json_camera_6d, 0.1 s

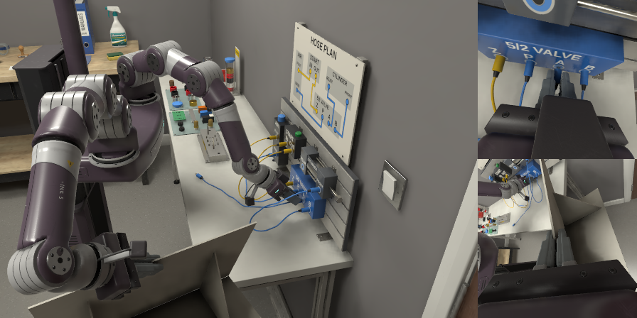R -157 192 729, 47 22 85, 38 82 -42, 7. L 179 127 1295, 72 50 49, 23 49 -84, 13. Base. Camera 847, 0 -86 -51
{"right": {"position": [-0.157, 0.192, 0.729], "rotation": [0.793, -0.526, -0.308, 0.382, 0.822, -0.421], "gripper": 0.007}, "left": {"position": [0.179, 0.127, 1.295], "rotation": [0.659, -0.714, -0.236, 0.229, 0.489, -0.841], "gripper": 0.013}, "base": [0.000, 0.000, 0.000]}

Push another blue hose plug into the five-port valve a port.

{"right": {"position": [-0.156, 0.191, 0.729], "rotation": [0.794, -0.524, -0.309, 0.381, 0.825, -0.418], "gripper": 0.000}, "left": {"position": [0.188, 0.124, 1.296], "rotation": [0.652, -0.720, -0.238, 0.232, 0.488, -0.841], "gripper": 0.000}, "base": [0.000, 0.000, 0.000]}
